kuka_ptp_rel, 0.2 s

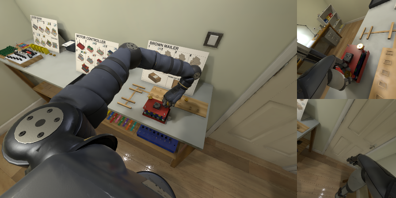R joints -9 64 54 127 78 -104 16, 358 -451 331, 0 0 -100, 100 0 0, 96, tips 15 -12 123, 21 106 124, 4 106 125, -13 107 122, -28 104 102. L joints 87 26 -110 72 108 -101 -158, 505 204 91, 3 -2 -100, 92 -39 3, 16, tips 16 -32 124, 25 -62 125, 6 -64 125, -10 -43 56, -22 -42 51. Torso joints 741. Base. Head 38 50. Camera 111 48 627, 50 40 -77, 62 -78 0

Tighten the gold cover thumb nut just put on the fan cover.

R: PTP_REL {A1 0.07, A2 0.18, A3 -0.04, A4 -0.05, A5 0.10, A6 -0.01, A7 0.11}
L: PTP_REL {A1 0.33, A2 -0.30, A3 -0.27, A4 1.69, A5 -2.63, A6 -0.64, A7 -3.80}
L: GRIP(1.2)
SET_torso({t1 -0.8})
